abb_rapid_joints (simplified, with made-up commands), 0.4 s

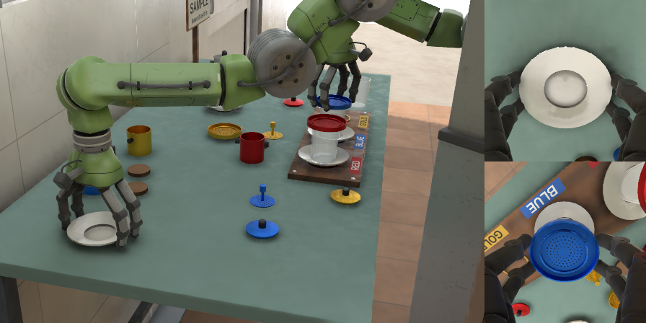R joints -28 -38 51 96 127 139 65, 319 -70 112, 0 0 -100, 0 100 0, 72, tips 19 -46 147, 18 43 146, -18 42 147, -18 -45 147. L joints 58 -1 34 59 144 112 -73, 303 560 20, 0 0 -100, 93 37 0, 99, tips 18 58 147, 18 -57 148, -18 -57 148, -18 57 147. Torso joints 803. Base. Camera -510 994 557, 66 -62 -42, -68 -74 2
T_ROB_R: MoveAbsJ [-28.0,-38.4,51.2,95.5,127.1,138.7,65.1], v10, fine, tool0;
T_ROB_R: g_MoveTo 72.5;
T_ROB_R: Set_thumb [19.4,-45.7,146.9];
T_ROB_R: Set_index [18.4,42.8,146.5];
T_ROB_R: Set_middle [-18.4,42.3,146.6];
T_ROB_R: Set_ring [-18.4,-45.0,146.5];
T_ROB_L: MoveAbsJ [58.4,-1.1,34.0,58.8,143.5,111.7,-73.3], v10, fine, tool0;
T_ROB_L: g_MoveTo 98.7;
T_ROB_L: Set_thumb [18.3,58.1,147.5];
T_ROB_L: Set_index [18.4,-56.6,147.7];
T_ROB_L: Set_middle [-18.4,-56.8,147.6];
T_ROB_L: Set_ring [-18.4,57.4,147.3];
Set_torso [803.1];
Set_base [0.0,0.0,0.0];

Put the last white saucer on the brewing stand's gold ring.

T_ROB_R: MoveAbsJ [-27.8,-38.5,51.2,95.6,127.1,138.7,64.9], v10, fine, tool0;
T_ROB_R: g_MoveTo 76.1;
T_ROB_R: Set_thumb [19.4,-47.2,146.9];
T_ROB_R: Set_index [18.4,45.0,146.6];
T_ROB_R: Set_middle [-18.4,44.5,146.7];
T_ROB_R: Set_ring [-18.4,-47.2,146.6];
T_ROB_L: MoveAbsJ [55.9,-5.7,37.8,62.8,140.9,116.5,-73.4], v80, fine, tool0;
T_ROB_L: g_MoveTo 83.7;
T_ROB_L: Set_thumb [18.2,53.8,148.1];
T_ROB_L: Set_index [18.4,-50.3,148.6];
T_ROB_L: Set_middle [-18.4,-49.5,148.6];
T_ROB_L: Set_ring [-18.4,47.8,148.3];
Set_base [0.1,0.2,0.0];
